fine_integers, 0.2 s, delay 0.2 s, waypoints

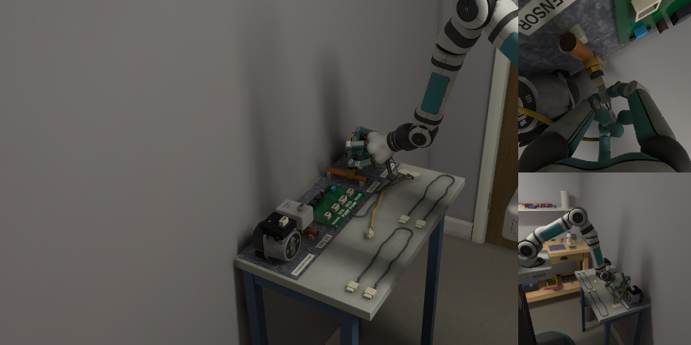R 686 -162 93, 85 1 -53, 52 15 84, 39, tips 0 28 100, 13 1 144, 16 22 108, -16 22 108, -14 -3 144. Base. Camera -17 1241 1010, 52 -68 -52, -82 -56 -9
68648,-16242,9305,14610,17049,8233,3876,0,2780,9995,1338,92,14361,1605,2182,10818,-1599,2208,10821,-1361,-276,14394,0,0,0

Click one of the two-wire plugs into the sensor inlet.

68599,-16049,8592,14582,17057,8226,3821,0,2785,9986,-10,-174,13663,1606,2177,10878,-1599,2191,10889,-9,-179,13637,56,-43,5
